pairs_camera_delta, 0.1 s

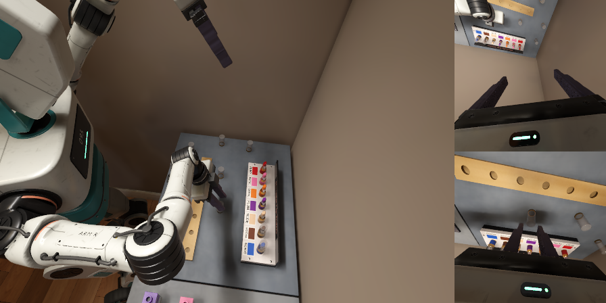R -20 177 857, 38 60 70, 9 -78 62, 38. L -23 -261 596, 44 44 78, -28 -76 59, 128. Base. Camera 858, 5 -62 -79

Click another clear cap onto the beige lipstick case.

R: position x=+0 y=+7 z=+9 rotation rx=+0.1 ry=-0.1 rz=+0.0 | L: position x=+0 y=+0 z=+0
